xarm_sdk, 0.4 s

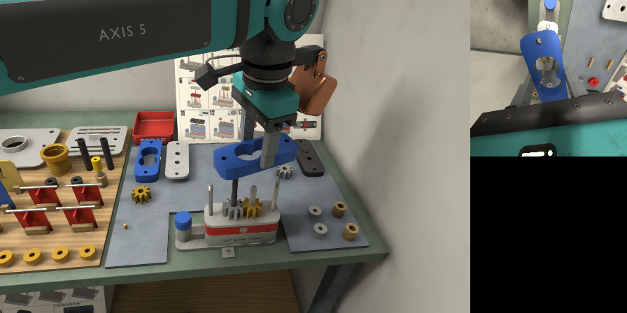R 654 -85 210, 1 0 -100, 30 95 0, 56. Camera 337 -333 512, 57 53 -63, 71 -70 5
arm.set_servo_cartesian([653.7, -84.9, 210.2, 179.8, 0.4, 162.7])
arm.set_gripper_position(429)

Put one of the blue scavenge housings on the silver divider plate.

arm.set_servo_cartesian([634.3, -82.1, 179.8, 180.3, 0.3, 143.3])
arm.set_gripper_position(348)
